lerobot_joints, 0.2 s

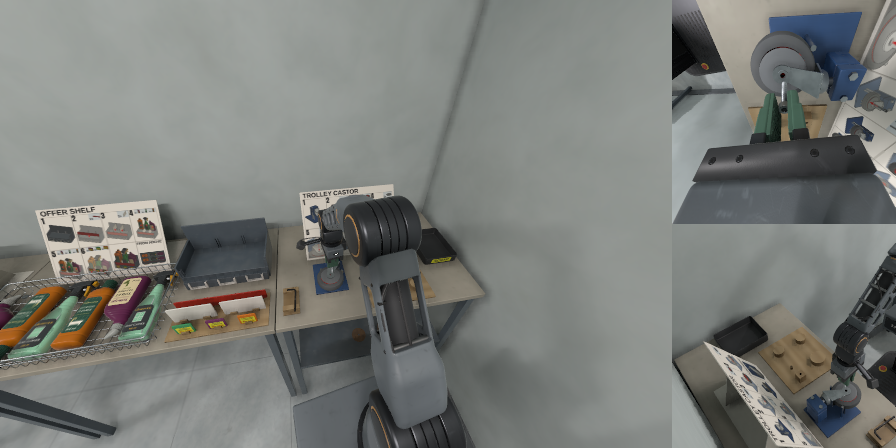R joints 0 32 99 0 50 -91, 535 -2 978, 0 0 -100, 100 1 0, 12. Torso joints 543. Base. Camera 22 141 1582, 74 -23 -63, -30 -96 0
{"j1.pos": 0.3, "j2.pos": 31.5, "j3.pos": 98.7, "j4.pos": 0.2, "j5.pos": 49.7, "j6.pos": -91.3, "grip.pos": 13, "t1.pos": 543.1, "forward.pos": 0.0, "left.pos": 0.0, "turn_left.pos": 0.0}

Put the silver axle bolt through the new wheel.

{"j1.pos": -0.4, "j2.pos": 32.0, "j3.pos": 99.1, "j4.pos": 0.3, "j5.pos": 48.9, "j6.pos": -90.6, "grip.pos": 9, "t1.pos": 543.2, "forward.pos": 0.1, "left.pos": 0.0, "turn_left.pos": 0.0}
